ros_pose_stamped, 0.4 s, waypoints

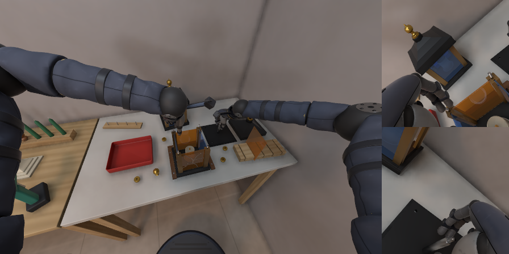R 665 -166 75, 2 0 -100, 96 28 2, 26, tips 14 26 124, 23 67 126, 6 68 125, -10 40 66, -21 39 59. L 496 49 220, 1 0 -100, -98 -18 -1, 28, tips 15 -25 124, 24 -68 125, 6 -68 125, -10 -40 66, -22 -39 60. Base. Head 0 45. Camera 131 0 590, 71 0 -70, 0 -100 0
right_pose: {position: {x: 0.6654, y: -0.1662, z: 0.0746}, orientation: {x: 0.602, y: 0.798, z: 0.006, w: 0.006}}
right_gripper: {position: 0.0264}
right_thumb: {thumb_x: 0.0145, thumb_y: 0.0261, thumb_z: 0.1241}
right_index: {index_x: 0.0234, index_y: 0.0673, index_z: 0.1256}
right_middle: {middle_x: 0.0062, middle_y: 0.0677, middle_z: 0.1253}
right_ring: {ring_x: -0.0097, ring_y: 0.0402, ring_z: 0.0656}
right_little: {little_x: -0.0215, little_y: 0.0389, little_z: 0.0593}
left_pose: {position: {x: 0.4956, y: 0.0486, z: 0.2204}, orientation: {x: -0.770, y: 0.639, z: -0.002, w: 0.002}}
left_gripper: {position: 0.0279}
left_thumb: {thumb_x: 0.0149, thumb_y: -0.0252, thumb_z: 0.1242}
left_index: {index_x: 0.0236, index_y: -0.0682, index_z: 0.1255}
left_middle: {middle_x: 0.0062, middle_y: -0.0682, middle_z: 0.1252}
left_ring: {ring_x: -0.0097, ring_y: -0.0399, ring_z: 0.0662}
left_little: {little_x: -0.0216, little_y: -0.0392, little_z: 0.0597}
base: {forward: 0.0000, left: 0.0000, turn_left: 0.000}
head: {pan: 0.001, tilt: 0.782}

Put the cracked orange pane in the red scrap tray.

right_pose: {position: {x: 0.6656, y: -0.1661, z: 0.0745}, orientation: {x: 0.602, y: 0.798, z: 0.006, w: 0.006}}
right_thumb: {thumb_x: 0.0145, thumb_y: 0.0262, thumb_z: 0.1241}
right_index: {index_x: 0.0237, index_y: 0.0682, index_z: 0.1256}
right_middle: {middle_x: 0.0062, middle_y: 0.0677, middle_z: 0.1252}
right_little: {little_x: -0.0207, little_y: 0.0395, little_z: 0.0595}
left_pose: {position: {x: 0.4313, y: -0.0112, z: 0.1922}, orientation: {x: -0.789, y: 0.615, z: 0.000, w: -0.001}}
left_gripper: {position: 0.0284}
left_thumb: {thumb_x: 0.0151, thumb_y: -0.0251, thumb_z: 0.1242}
left_index: {index_x: 0.0236, index_y: -0.0683, index_z: 0.1255}
left_middle: {middle_x: 0.0062, middle_y: -0.0687, middle_z: 0.1258}
left_ring: {ring_x: -0.0098, ring_y: -0.0399, ring_z: 0.0662}
left_little: {little_x: -0.0214, little_y: -0.0392, little_z: 0.0598}
head: {pan: 0.002, tilt: 0.783}
